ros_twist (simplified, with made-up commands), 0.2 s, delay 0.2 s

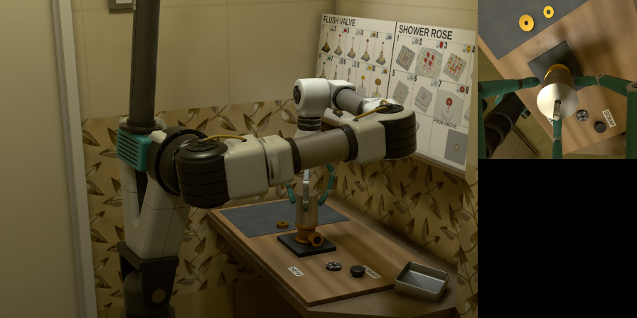R 481 58 127, -4 -1 -100, 36 -93 -1, 65, tips 0 -39 192, 34 20 192, -34 20 191. Camera -503 -1278 727, 49 83 -27, 86 -51 -2

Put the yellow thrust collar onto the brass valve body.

twist: {linear: {x: 0.041, y: 0.070, z: 0.140}, angular: {x: 0.00, y: -0.02, z: 0.00}}
gripper: {position: 0.041}
thumb: {thumb_x: 0.000, thumb_y: 0.039, thumb_z: -0.050}
index: {index_x: -0.033, index_y: -0.022, index_z: -0.049}
middle: {middle_x: 0.035, middle_y: -0.022, middle_z: -0.049}
